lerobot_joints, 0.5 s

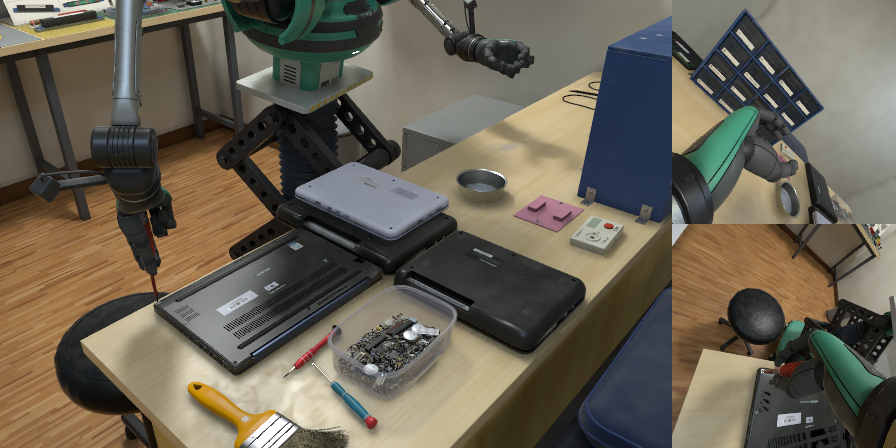R joints 3 125 -66 90 -31 65 -21, 132 -630 88, 19 -2 -98, -82 55 -17, 9, tips 16 33 124, 24 58 125, 6 56 125, -10 43 56, -22 42 51. L joints -66 59 31 137 41 22 95, 363 212 207, 37 -93 -2, -93 -36 -3, 42, tips 15 -18 124, 23 -75 126, 6 -75 125, -10 -40 66, -21 -39 60. Torso joints 228. Base. Camera 764 -1092 584, -47 72 -51, 84 54 -2
{"right_j1.pos": 2.8, "right_j2.pos": 125.0, "right_j3.pos": -65.9, "right_j4.pos": 90.1, "right_j5.pos": -30.8, "right_j6.pos": 65.4, "right_j7.pos": -21.1, "right_grip.pos": 10, "right_thumb_x.pos": 15.8, "right_thumb_y.pos": 32.7, "right_thumb_z.pos": 124.2, "right_index_x.pos": 24.4, "right_index_y.pos": 58.2, "right_index_z.pos": 125.3, "right_middle_x.pos": 6.3, "right_middle_y.pos": 56.2, "right_middle_z.pos": 124.9, "right_ring_x.pos": -9.8, "right_ring_y.pos": 43.5, "right_ring_z.pos": 55.8, "right_little_x.pos": -21.6, "right_little_y.pos": 42.3, "right_little_z.pos": 50.5, "left_j1.pos": -66.1, "left_j2.pos": 58.6, "left_j3.pos": 31.2, "left_j4.pos": 137.5, "left_j5.pos": 41.1, "left_j6.pos": 22.2, "left_j7.pos": 94.7, "left_grip.pos": 44, "left_thumb_x.pos": 14.5, "left_thumb_y.pos": -18.1, "left_thumb_z.pos": 124.5, "left_index_x.pos": 23.2, "left_index_y.pos": -74.8, "left_index_z.pos": 125.6, "left_middle_x.pos": 5.9, "left_middle_y.pos": -74.9, "left_middle_z.pos": 125.4, "left_ring_x.pos": -10.2, "left_ring_y.pos": -40.4, "left_ring_z.pos": 66.1, "left_little_x.pos": -21.4, "left_little_y.pos": -38.8, "left_little_z.pos": 59.6, "t1.pos": 228.2, "forward.pos": 0.0, "left.pos": 0.0, "turn_left.pos": 0.0}

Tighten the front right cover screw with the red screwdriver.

{"right_j1.pos": 4.9, "right_j2.pos": 122.9, "right_j3.pos": -70.4, "right_j4.pos": 85.6, "right_j5.pos": -17.7, "right_j6.pos": 67.8, "right_j7.pos": -8.0, "right_grip.pos": 1, "right_thumb_x.pos": 17.9, "right_thumb_y.pos": 48.7, "right_thumb_z.pos": 119.0, "right_index_x.pos": 22.0, "right_index_y.pos": 47.9, "right_index_z.pos": 121.4, "right_middle_x.pos": 6.2, "right_middle_y.pos": 54.4, "right_middle_z.pos": 124.8, "right_ring_x.pos": -9.9, "right_ring_y.pos": 43.6, "right_ring_z.pos": 55.7, "right_little_x.pos": -21.2, "right_little_y.pos": 42.4, "right_little_z.pos": 50.5, "left_j1.pos": -66.1, "left_j2.pos": 58.6, "left_j3.pos": 31.2, "left_j4.pos": 137.6, "left_j5.pos": 41.1, "left_j6.pos": 22.1, "left_j7.pos": 94.6, "left_grip.pos": 44, "left_thumb_x.pos": 14.6, "left_thumb_y.pos": -18.2, "left_thumb_z.pos": 124.5, "left_index_x.pos": 23.2, "left_index_y.pos": -74.9, "left_index_z.pos": 125.5, "left_middle_x.pos": 5.9, "left_middle_y.pos": -75.0, "left_middle_z.pos": 125.4, "left_ring_x.pos": -10.2, "left_ring_y.pos": -40.5, "left_ring_z.pos": 65.6, "left_little_x.pos": -21.1, "left_little_y.pos": -38.8, "left_little_z.pos": 59.6, "t1.pos": 228.1, "forward.pos": 0.0, "left.pos": 0.0, "turn_left.pos": 0.0}
